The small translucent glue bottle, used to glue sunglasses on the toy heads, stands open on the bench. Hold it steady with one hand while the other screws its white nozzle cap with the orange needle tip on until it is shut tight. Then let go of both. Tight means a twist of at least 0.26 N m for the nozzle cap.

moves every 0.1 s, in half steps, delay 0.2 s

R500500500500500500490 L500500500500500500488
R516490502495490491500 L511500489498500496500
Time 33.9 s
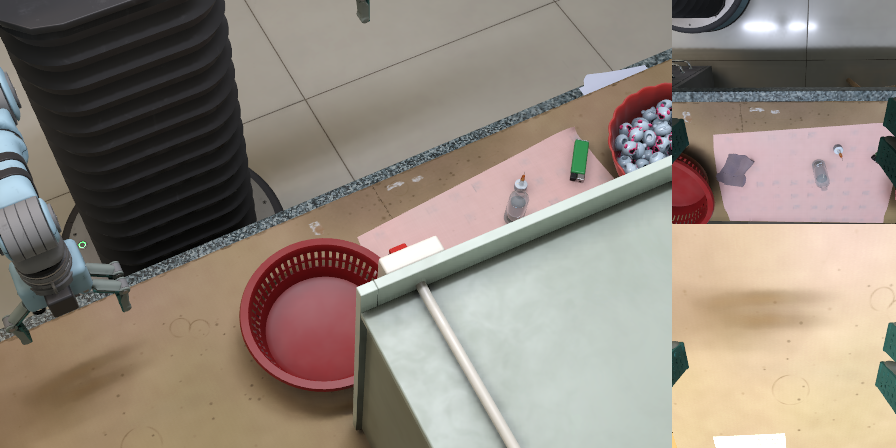C559 R412785383500600500590500544120e386737436 L524751490500600500590500544120e530687549

R542474505487478477479 L532500469493498489478
R558466507482470471500 L546502455488496486500
R565462508480466467490 L553502445488496483486
R565462508480466467500 L556500442488498483500
R563464507480466467487 L553500442490498484485
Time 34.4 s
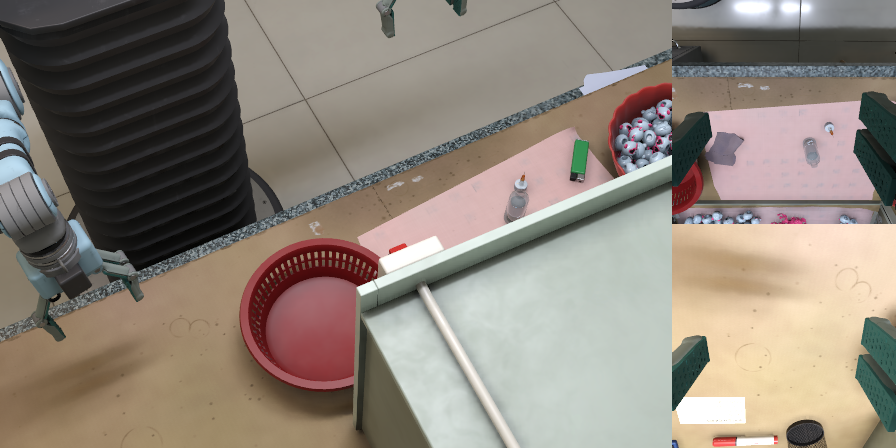C559 R423778384521597490578490562091e386741441 L534751481508599493589496545089e526709543

R563462507482466465500 L553500442490496487500
R563462507482464465487 L553500442492496491484
R563460507482464465500 L554500444495496493500
R564460509480466464491 L554500444497496495489
R564460509480466464500 L553500442498496499500
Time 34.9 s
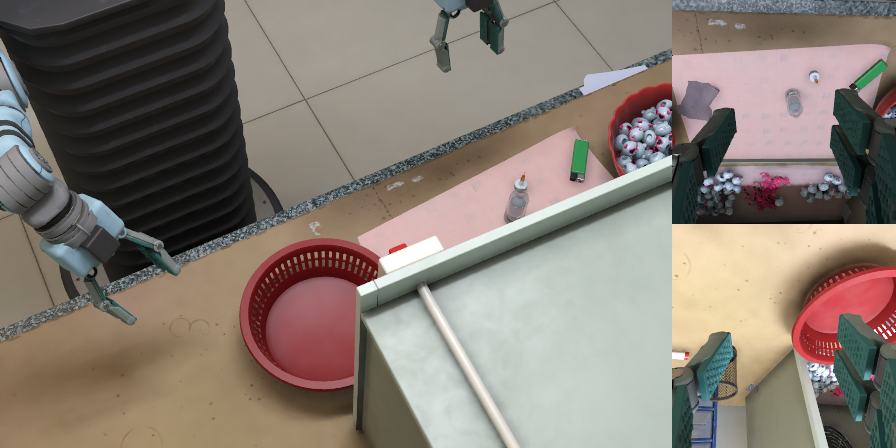C559 R441768386553584486549484586068e386742445 L549751465514598486588494548062e522722524

R561460510480466464500 L553498442499496502500
R561460510480466464500 L552498444502496504500
R562458508480466464500 L550498445503496505500
R559458508482466465500 L545498452505496504500
R557460509480468467500 L539496460503498502500
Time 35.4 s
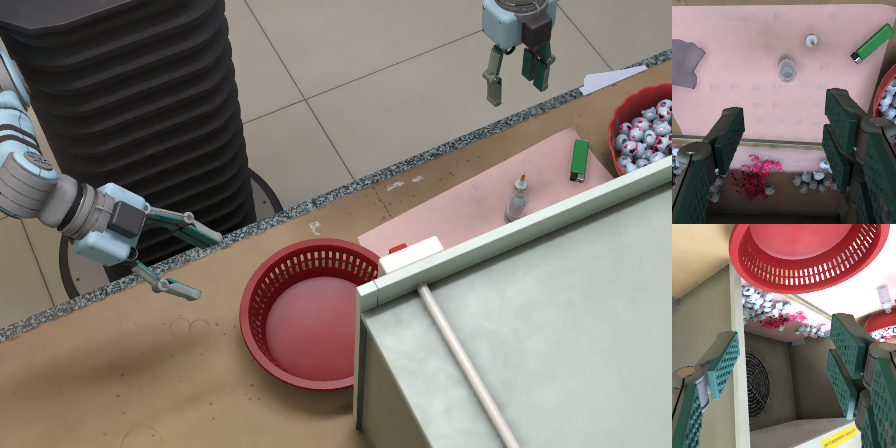C559 R458757389580560493515491599062e387742444 L563751450507599489586499551056e521716498

R541472506486478476500 L524496473503498500500
R516486505494490488500 L510496487
hold
hold
hold
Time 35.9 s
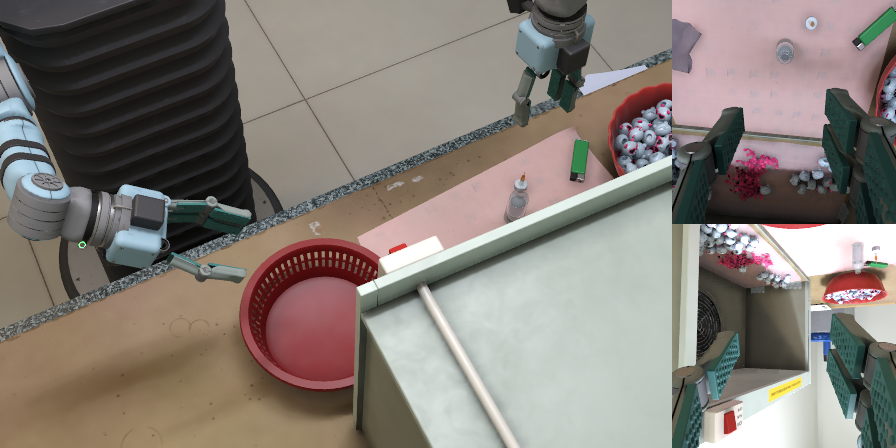C559 R467751390589545503497500600062e389739441 L569751444505600492586500552055e521706488

hold
L501502498
R500508500e501506498 L500508500e500506500
R500518500e501518498 L500518500e500518500
R500530500e501532498 L500530500e500532500
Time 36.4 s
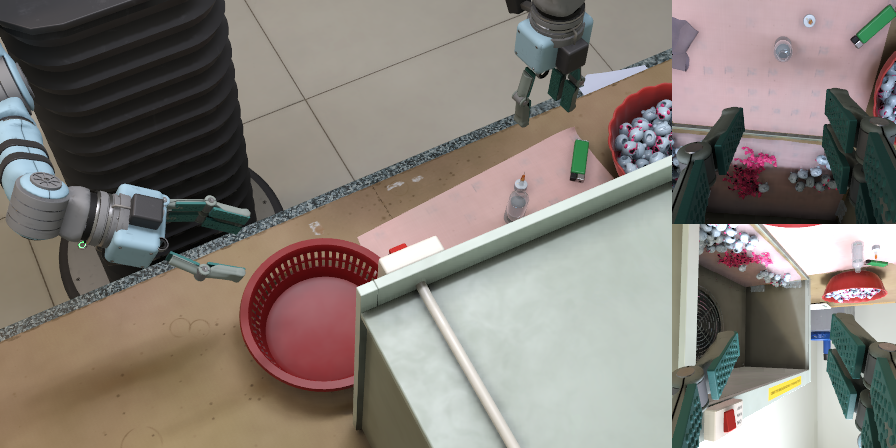C559 R467752390589545503497500600062e389740441 L569752444506599491586500552055e521707488

R500540500e500542500 L500540500e500540500
R500548500e499544502 L500548500e500544500
R500548500e500542500 L500546500e500542500
R500542500e500540500 L498542499e500542500
R500538500e500540500 L498538499e500540500
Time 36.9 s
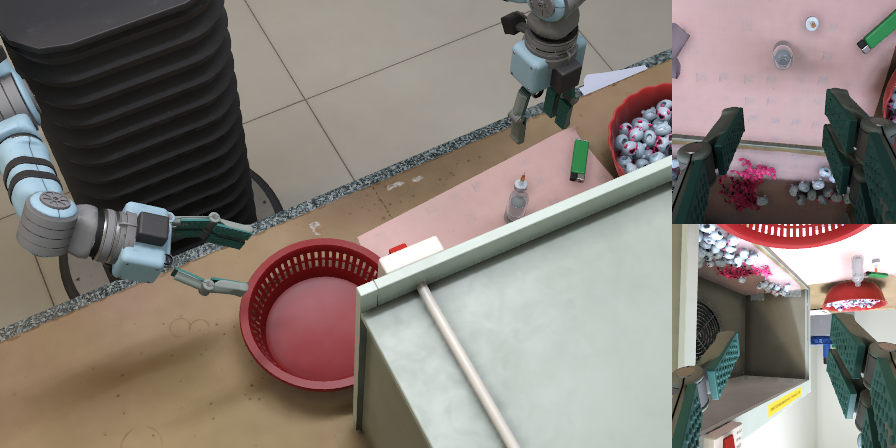C559 R467764390589545503497500600062e389750441 L569763444506599491586500552056e521717488

R499540502e500540500 L499538502e502540501
R497538500e500540500 L499536502e502538501
R498534499e500538497 L500534500e500536500
R500536500e501538498 L500538500e501538498
R500538500e501538498 L500538500e500538500
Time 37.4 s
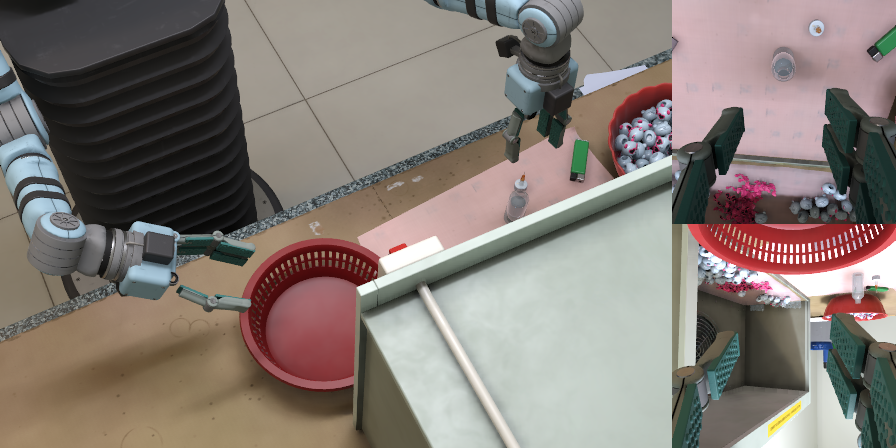C559 R467774390589545503497500600062e389761441 L569774444506599491586500552055e521728488

R500540500e500538500 L500540500e500538500
R500536500e501538498 L500536500e500538500
R500536500e501540498 L500534500e500538500
R500540500e500540500 L499538502e500540500
R499538502e500538500 L499538502e500538500
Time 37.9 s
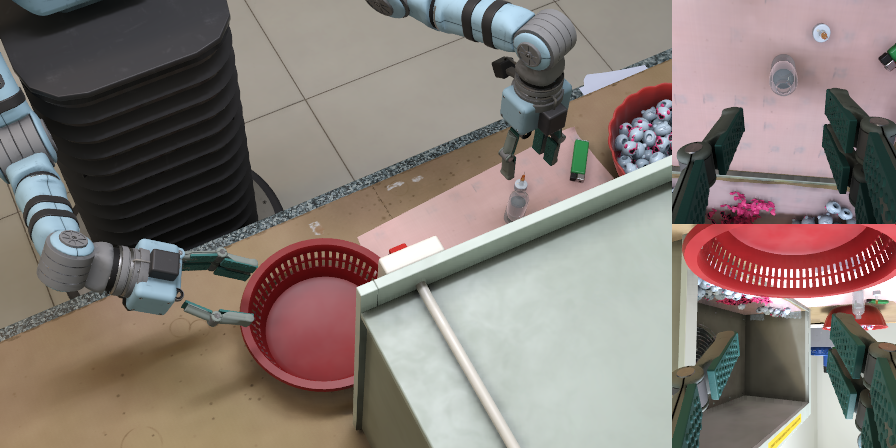C559 R467785390589545503497500600062e389772441 L569785444506599491586500552056e521739488

R499534502e500536500 L500534500e500534500
R500528500e501536498 L500528500e501532498
R500516500e502528497 L500518500e501526498
hold
hold
